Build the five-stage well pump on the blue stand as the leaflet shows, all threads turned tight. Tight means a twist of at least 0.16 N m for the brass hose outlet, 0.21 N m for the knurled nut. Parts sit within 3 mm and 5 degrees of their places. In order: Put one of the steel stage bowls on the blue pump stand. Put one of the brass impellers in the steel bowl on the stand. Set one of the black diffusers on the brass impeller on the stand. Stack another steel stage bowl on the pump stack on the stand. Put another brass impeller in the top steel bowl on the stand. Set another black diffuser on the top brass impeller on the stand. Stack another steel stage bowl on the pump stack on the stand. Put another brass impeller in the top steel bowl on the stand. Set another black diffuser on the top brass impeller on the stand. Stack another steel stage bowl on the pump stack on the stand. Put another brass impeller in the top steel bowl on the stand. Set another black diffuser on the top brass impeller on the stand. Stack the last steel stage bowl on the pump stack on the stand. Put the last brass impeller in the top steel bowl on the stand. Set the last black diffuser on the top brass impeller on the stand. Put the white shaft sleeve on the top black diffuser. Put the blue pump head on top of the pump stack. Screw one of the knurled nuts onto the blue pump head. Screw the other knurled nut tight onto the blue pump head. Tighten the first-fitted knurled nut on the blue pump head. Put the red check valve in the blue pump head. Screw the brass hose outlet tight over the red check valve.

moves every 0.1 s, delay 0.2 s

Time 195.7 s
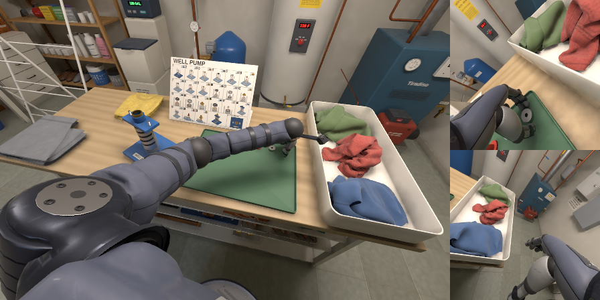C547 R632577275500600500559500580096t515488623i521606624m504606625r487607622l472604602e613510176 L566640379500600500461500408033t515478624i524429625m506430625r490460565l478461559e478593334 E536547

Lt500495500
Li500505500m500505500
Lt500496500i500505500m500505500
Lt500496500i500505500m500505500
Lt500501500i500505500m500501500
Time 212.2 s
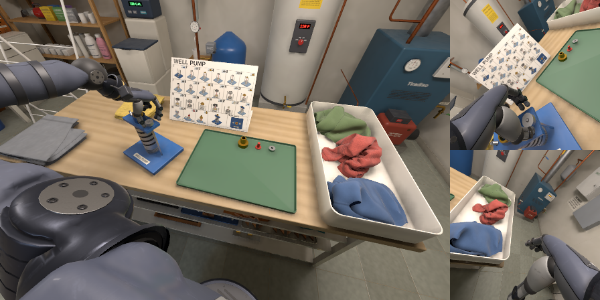C547 R632577275500600500559500580096t515488623i521606624m504606625r487607622l472604602e613510177 L434595376500600499443499418038t512483625i524429625m506429625r490459566l479461560e379531291 E536547

L501500508t502484497
L502499508t503484497
L504499508t505484497
L505499507t507487498
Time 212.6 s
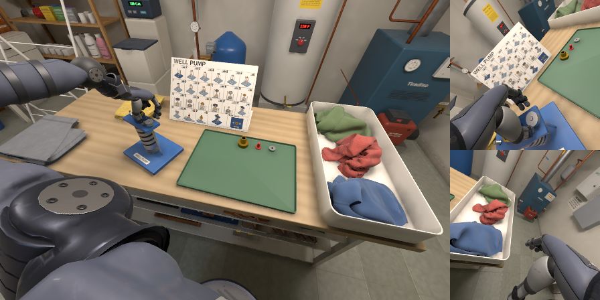C547 R632577275500600500559500580096t515488623i521606624m504606625r487607622l472604602e614510176 L433595378500600499443499418036t511481624i524429625m506429625r490459566l479461560e380531292 E536547

R501501500 L505499505t508490498
L505499503t508495499
L506500502t507499500
L506500502t506503501
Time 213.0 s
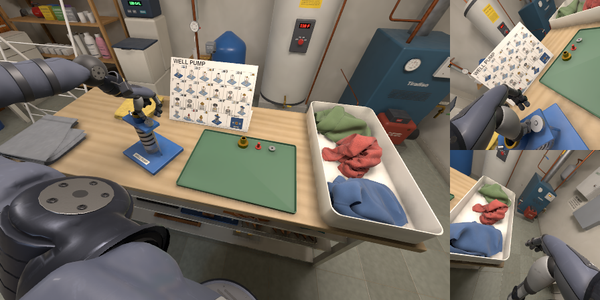C547 R632577275500600500559500580096t515488623i521606624m504606625r487607622l472604602e614510176 L433595381500600500442500418025t512469623i524429625m506429625r490459566l479461560e380533294 E536547

L506501501t505506502
L506501500t504508502
L506501499t503509502
R500500500 L506501498t503510502
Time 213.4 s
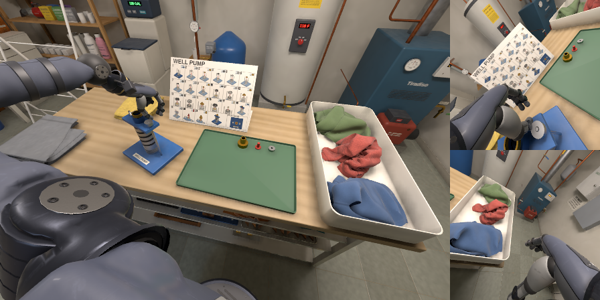C547 R632577275500600500559500580096t515488623i521606624m504606625r487607622l472604602e613510176 L435595382500600500443500418023t516467622i524429625m506429625r490459566l479461560e380533296 E536547

L506501497t503510502
L506501496t503511502
L505501495t503511502
L504502494t503512502
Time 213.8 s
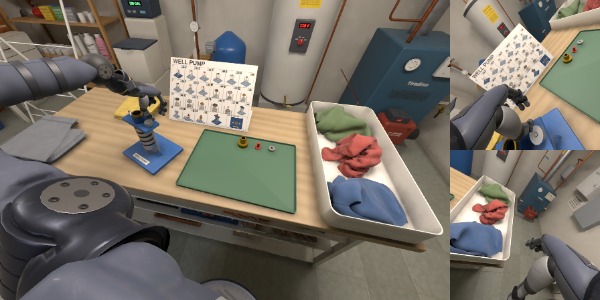C547 R632577275500600500559500580096t515488623i521606624m504606625r487607622l472604602e613510176 L437595382500600500443500418027t516471623i524429625m506429625r490459566l479461560e381534297 E536547

L503502493t502512501
L502502492t501512501
L500502492t500512501
L498501493t498511501
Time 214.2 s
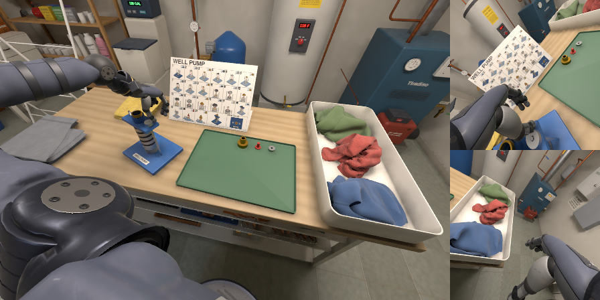C547 R632577275500600500559500580096t515488623i521606624m504606625r487607622l472604602e613510176 L439595381500600500442500418030t518475624i524429625m506429625r490459566l479461560e380533297 E536547

L497501493t497510501
L496501494t495509500
L495501494t494507500
L494501495t493505500
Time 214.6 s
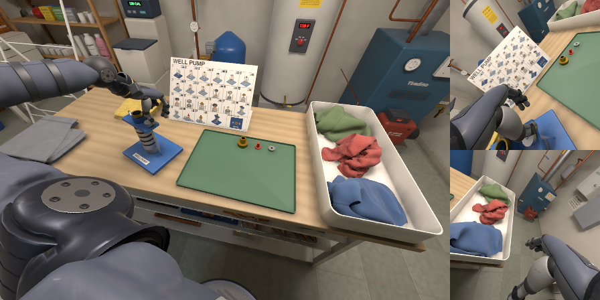C547 R632577275500600500559500580096t515488623i521606624m504606625r487607622l472604602e613510176 L440595379500600500443500418035t520480625i524429625m506429625r490459566l479461560e380532295 E536547

L494500496t493503500
L494500497t493501500
L493501498t493499499
L493501499t493498499
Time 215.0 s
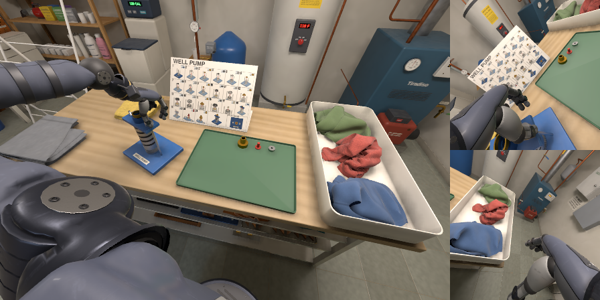C547 R632577275500600500559500580096t515488623i521606624m504606625r487607622l472604602e613510176 L438595377500600500443500418040t518484625i524429625m506429625r490459566l479461560e380531293 E536547

L492500500t493497499
L492500502t493496499
L493500503t493495499
L494500504t493494499
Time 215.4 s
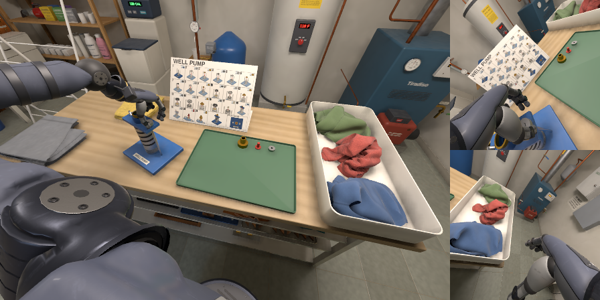C547 R632577275500600500559500580096t515488623i521606624m504606625r487607622l472604602e613510177 L437595376500600499443500418039t516483625i524429625m506429625r490459566l479461560e379530292 E536547

L494500505t494492499
L495500506t495491499
L497500507t498490499
R501500500 L499500507t500490499
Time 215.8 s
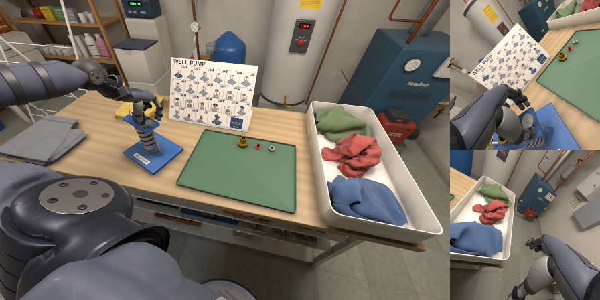C547 R632577275500600500559500580096t515488623i521606624m504606625r487607622l472604602e613510177 L434595376500600499443500418039t512484625i524429625m506429625r490459566l479461560e379531291 E536547

L500500507t502489499
L501499507t503489499
L502499507t505489499
L504500506t506490499
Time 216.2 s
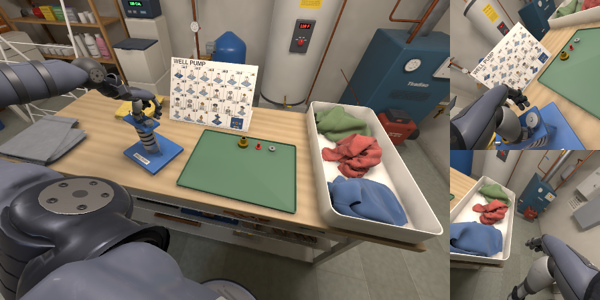C547 R632577275500600500559500580096t515488623i521606624m504606625r487607622l472604602e613510176 L433596378500600499443499418037t509481624i524429625m506429625r490459566l479461560e380531292 E536547

L505500505t507491499
L506499505t508492499
R501501500 L506499503t508494499
L507500502t508496499
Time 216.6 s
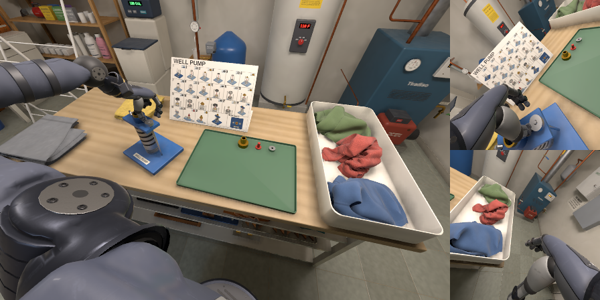C547 R632577275500600500559500580096t515488623i521606624m504606625r487607622l472604602e614510176 L433596381500600500442500418031t510475624i524429625m506429625r490459566l479461560e380532294 E536547

L507500501t508499500
R500500500 L507500500t508502501
L507500499t507505501
L506501498t505507501
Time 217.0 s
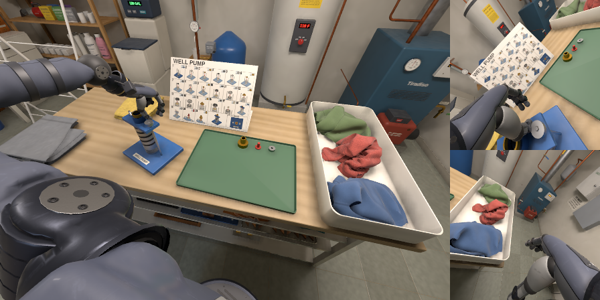C547 R632577275500600500559500580096t515488623i521606624m504606625r487607622l472604602e613510176 L435595382500600500442500418025t513470623i524429625m506429625r490459566l479461560e380533296 E536547

L506501497t504508501
L506501496t503509502
L505501495t502510502
L504501494t501510502
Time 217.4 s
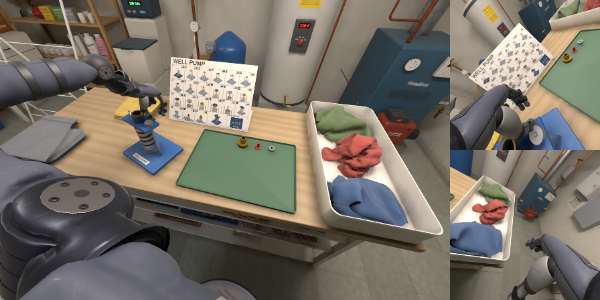C547 R632577275500600500559500580096t515488623i521606624m504606625r487607622l472604602e613510176 L437595382500600500443500418027t518471623i524429625m506429625r490459566l479461560e381534297 E536547

L503501494t500510501
L501501493t500510501
L500501493t499510501
L499501493t498510501
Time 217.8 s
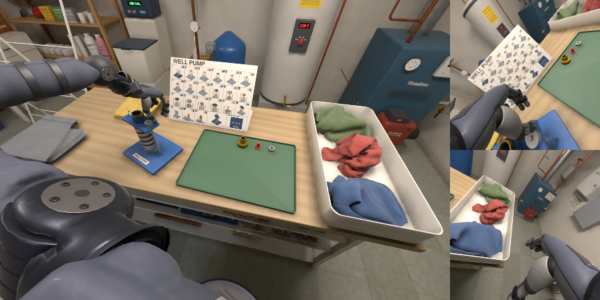C547 R632577275500600500559500580096t515488623i521606624m504606625r487607622l472604602e613510176 L439595381500600500443500418030t518474624i524429625m506429625r490459566l479461560e380533297 E536547

L497501493t496510501
L496501493
L495501494t495510501
L494501495t494508500
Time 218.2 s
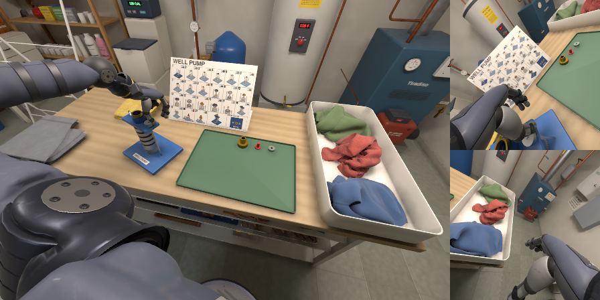C547 R632577275500600500559500580096t515488623i521606624m504606625r487607622l472604602e613510176 L440595379500600500443500418032t519477624i524429625m506429625r490459566l479461560e380532295 E536547

L493501496t493506500
L493501497
L493501498t492503500
L493500499t492501499
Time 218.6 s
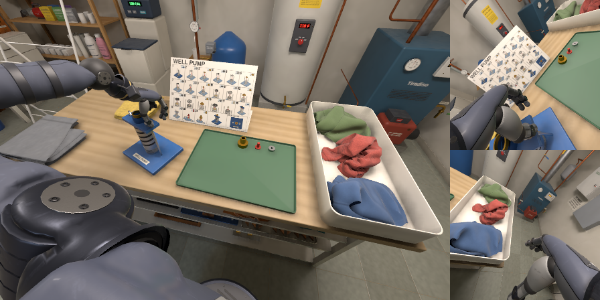C547 R632577275500600500559500580096t515488623i521606624m504606625r487607622l472604602e613510177 L438595377500600500443500418038t518482625i524429625m506429625r490459566l479461560e380531293 E536547

L492500500t492499499
L492500501t493497499
L493500503t493496499
L494500504t494494499
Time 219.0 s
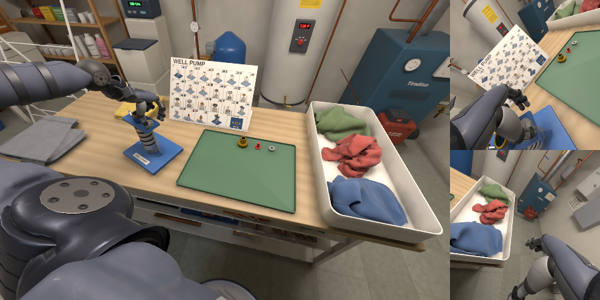C547 R632577275500600500559500580096t515488623i521606624m504606625r487607622l472604602e613510177 L437596376500600499443500418040t516484625i524429625m506429625r490459566l479461560e379530292 E536547

L494500505t494493499
L494500506t495491499
L496500507t496490499
R500500500 L498500507t497489499
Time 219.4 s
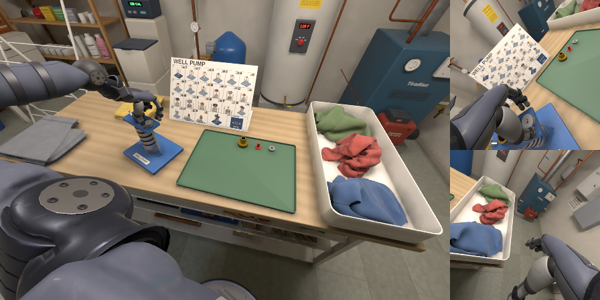C547 R632577275500600500559500580096t515488623i521606624m504606625r487607622l472604602e613510177 L434596376500600499443500418040t514484625i524429625m506429625r490459566l479461560e379531291 E536547

L497500506t499489499
L496500504t501488498
L495500502t503489498
L495499500t504492499
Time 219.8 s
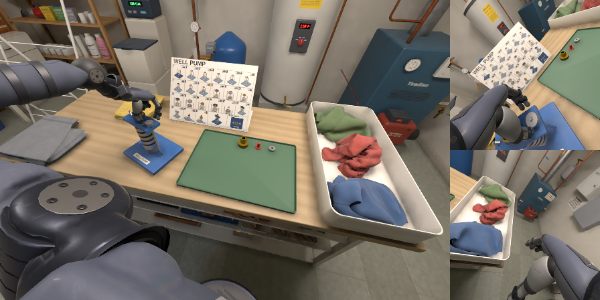C547 R632577275500600500559500580096t515488623i521606624m504606625r487607622l472604602e613510176 L432596378500600499443500418037t510481625i524429625m506429625r490459566l479461560e379531292 E536547

L496499498t504496500
R500500500 Lt504499500
Lt504501500
Lt504503501
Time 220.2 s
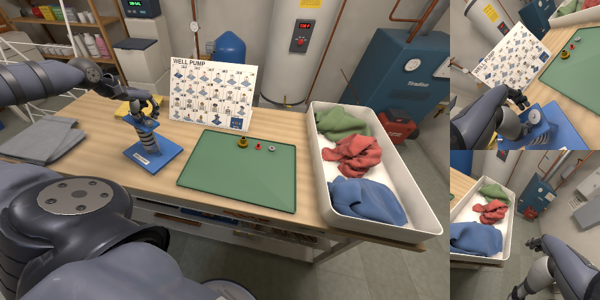C547 R632577275500600500559500580096t515488623i521606624m504606625r487607622l472604602e613510176 L430596378500600500443500418027t512471623i524429625m506429625r490459566l479461560e379531291 E536547

L501498500t504506501i500498500m500498500
L501488499t503507501
L502477499t503507501
L511471500500497500500
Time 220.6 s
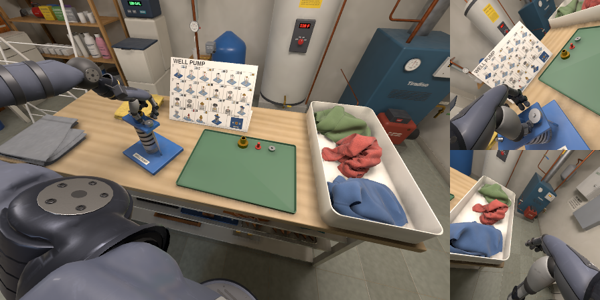C547 R632577275500600500559500580096t515488623i521606624m504606625r487607622l472604602e613510176 L430595378500600500443500418029t514473624i524429625m506429625r490459566l479461560e379531290 E536547

L523475501500494500500t499501500
L539488502500490500500e506499517
L550501502500487500500e509506528
L555507502500487500500
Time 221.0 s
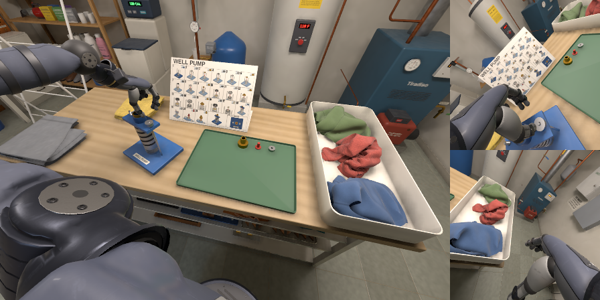C547 R632577275500600500559500580096t515488623i521606624m504606625r487607622l472604602e613510177 L435585378500600500446500416037t517480625i524427625m506427625r490459566l479461560e380530291 E536547

L556508502500487500500
L555509501500486500500
L554511501500485500500
L553514502500486499500
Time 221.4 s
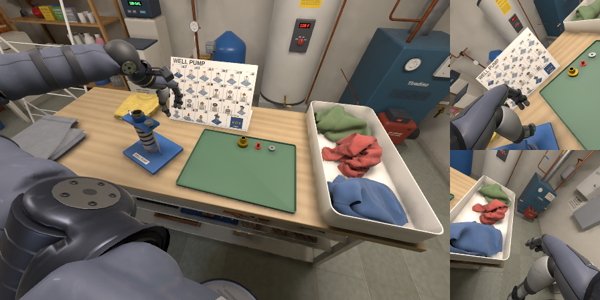C547 R632576275500600500559500580096t515488623i521606624m504606625r487607622l472604602e613510176 L457586379500600499463499407037t516479624i524427625m506427625r490459566l479461560e385536306 E536547

L553516502500486500500e550566547
L552519502500487500500
L552521501501488501500
L550525500501488501500
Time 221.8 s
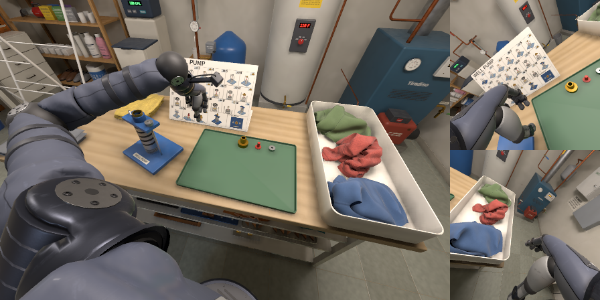C547 R632576275500600500559500580096t515488623i521606624m504606625r487607622l472604602e613510176 L480592379501600499483499401037t516479624i524427625m506427625r490459566l479461560e401563328 E536547

L549527500500488500500
L548530501500488500500
L547531501500488500500
L546530501501489500500
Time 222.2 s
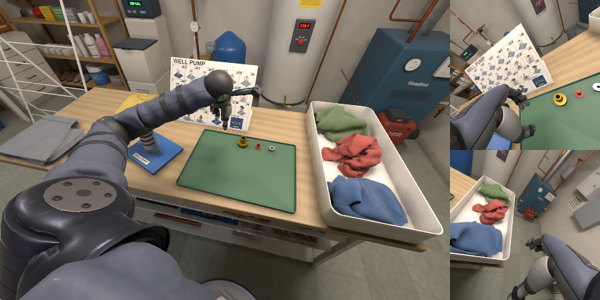C547 R632577275500600500559500580096t515488623i521606624m504606625r487607622l472604602e613510176 L502603380501600499502499400037t516479624i524427625m506427625r490459566l479461560e426580339 E536547

L546530501501489500500
L545529501500489500500
L544528501500489500500e550508496
L539525501501490500500
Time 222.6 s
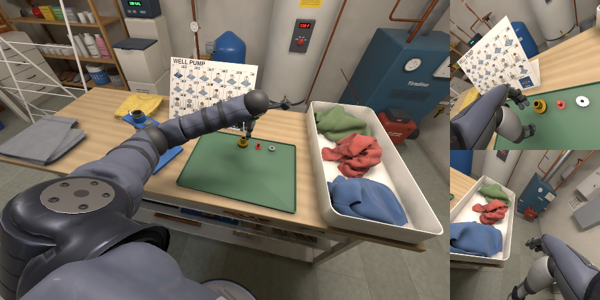C547 R632577275500600500559500580096t515488623i521606624m504606625r487607622l472604602e613510176 L519614380501600499517499401037t516479624i524427625m506427625r490459566l479461560e449589340 E536547

L532521500501492500500
L524516500501494500500
L517512501501495500500
L509506500
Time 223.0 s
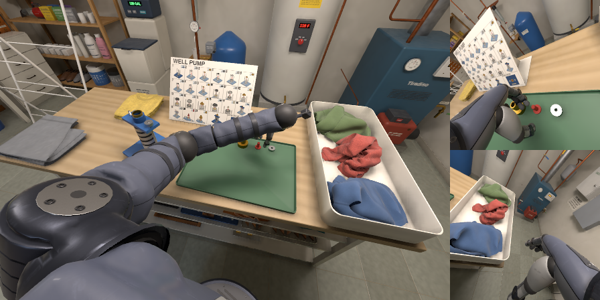C547 R632577275500600500559500580096t515488623i521606624m504606625r487607622l472604602e613510176 L538627380500600499533499406037t516479624i524427625m506427625r490459566l479461560e469592338 E536547

L503502500
hold
hold
hold
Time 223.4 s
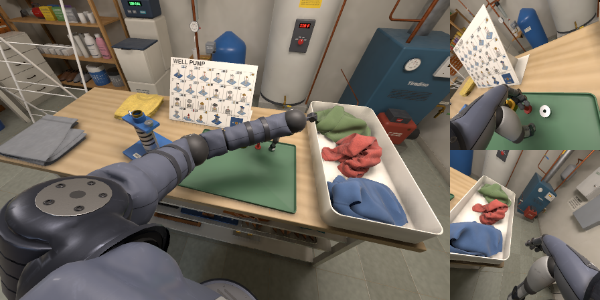C547 R632577275500600500559500580096t515488623i521606624m504606625r487607622l472604602e613510176 L543630380500600500538500407037t516479624i524427625m506427625r490459566l479461560e475592336 E536547

L508507503
L516514507
L518517507
L514515506
L508514504500500499500
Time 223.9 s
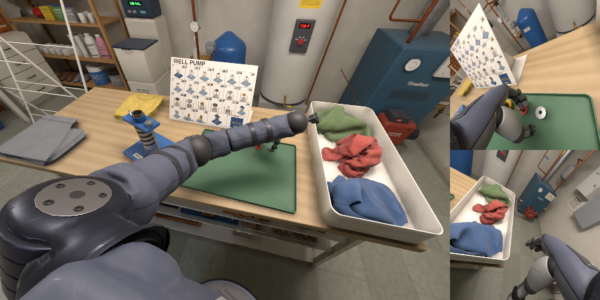C547 R632577275500600500559500580096t515488623i521606624m504606625r487607622l472604602e613510176 L546632381500600500537500407037t516479624i524427625m506427625r490459566l479461560e479592335 E536547

L503512502
L500508500
hold
hold
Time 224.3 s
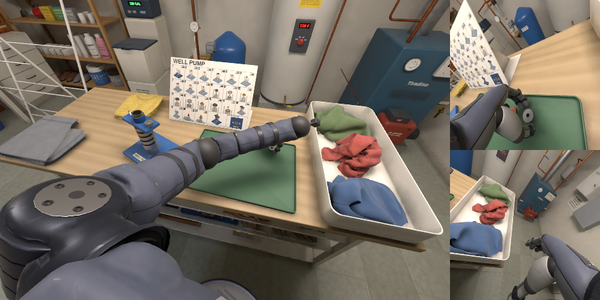C547 R632577275500600500559500580096t515488623i521606624m504606625r487607622l472604602e613510176 L551639384501600500537500407037t516479624i524427625m506427625r490459566l479461560e483593333 E536547

hold
L500500500t499496500i500504500m500504500
Lt499495500i500505500m500505500
Li500505500m500505500
Lt500496500i500505500m500505500
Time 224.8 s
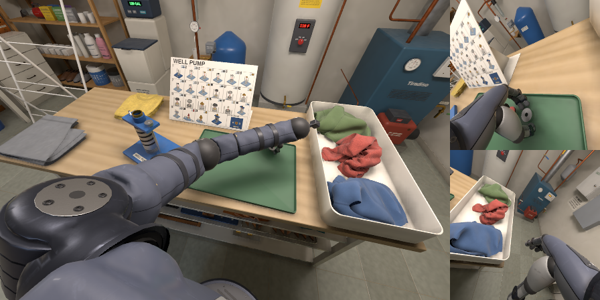C547 R632577275500600500559500580096t515488623i521606624m504606625r487607622l472604602e613510176 L551640384501600500537500407035t515478624i524428625m506428625r490459566l479461560e483593333 E536547

Lt500496500i500505500m500505500
Lt500496500i500505500m500505500
Lt500499500i500501500m500501500
Lt501494498i499502499m500502498r500500499l500500499
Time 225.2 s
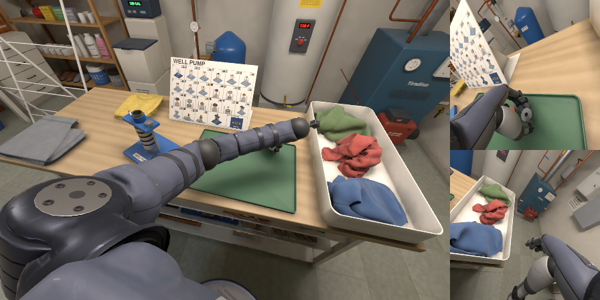C547 R632577275500600500559500580096t515488623i521606624m504606625r487607622l472604602e613510176 L551640384501600500537500407024t515473624i524435625m506434626r490459566l479461560e483593333 E536547

Lt501488497i499504499m500504498r500500497l501500497
Lt501486496i499506498m500506497
L500498500i499507498m499507498r500500497l501499497
L500488500t501487497i499508498r500500497
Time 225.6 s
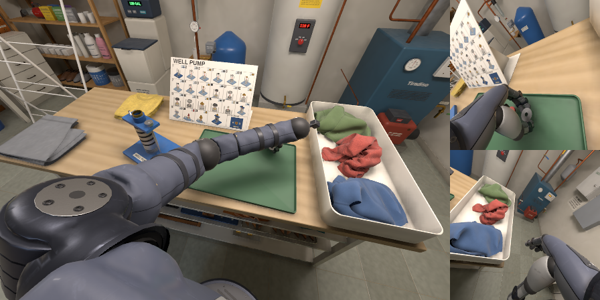C547 R632577275500600500559500580096t515488623i521606624m504606625r487607622l472604602e613510176 L551640384501600500537500407022t515472624i524435626m507435625r490459564l479461558e483593332 E536547

L499476500l500500498
L493466500500500501500r500500497l500500498
L486463500t501486496l500500498e487487512
L473464501500499500500r500499497l500499498
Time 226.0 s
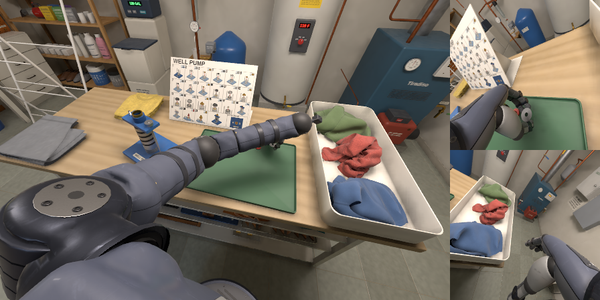C547 R632577275500600500559500580096t515488623i521606624m504606625r487607622l472604602e613510176 L550633383501600500537500407021t515472624i524436625m506436625r490460560l479460555e483592333 E536547

L462468501l500499498
L455472501499499500500
L452474501499498501500r499499499l500499499
L451475501
